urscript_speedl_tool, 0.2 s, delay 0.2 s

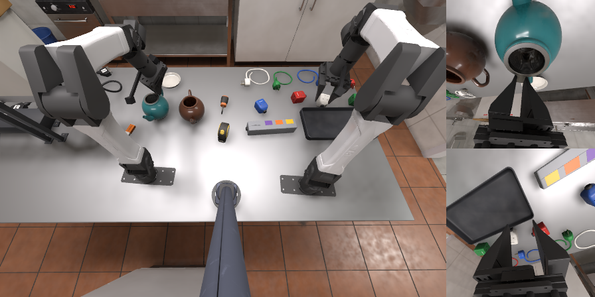R 375 487 430, -2 100 -3, -97 -1 26, 45. L -272 528 505, 17 94 29, -85 -1 53, 14. Camera 623, 0 91 42, 100 0 0

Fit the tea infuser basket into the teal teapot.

speedl(in_tool([-0.002, -0.001, -0.001, 0.00, 0.00, 0.00]), a=5) # right
rq_move(102) # right
speedl(in_tool([0.000, 0.000, 0.000, 0.00, 0.00, 0.00]), a=5) # left
rq_move(155) # left
